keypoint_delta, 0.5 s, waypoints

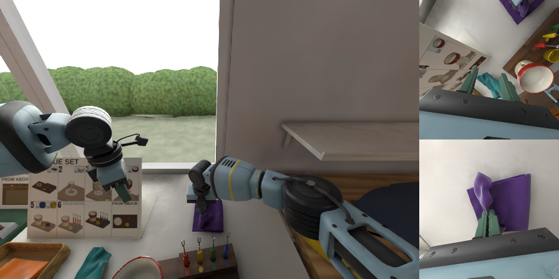R -31 543 374, -1 100 0, 100 1 -1, 3. L -244 322 285, 0 100 9, 54 8 -84, 48. Base. Head 0 29. Camera 576, 0 48 88, 100 0 0

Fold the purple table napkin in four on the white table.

R495503500490500500510500500 L500500500 B500500500 E501500
